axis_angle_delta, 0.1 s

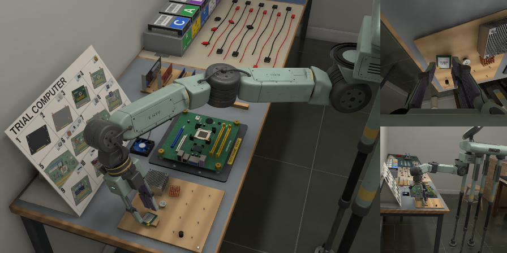R 657 466 42, -33 0 -95, -28 -96 9, 36. Base. Camera 302 1089 936, 26 -71 -65, -94 -33 -1

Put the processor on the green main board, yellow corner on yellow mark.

position: 0.0 0.0 -0.1; rotation: 0.25 -0.82 -0.52 0.1
base: 0.0 0.0 0.0
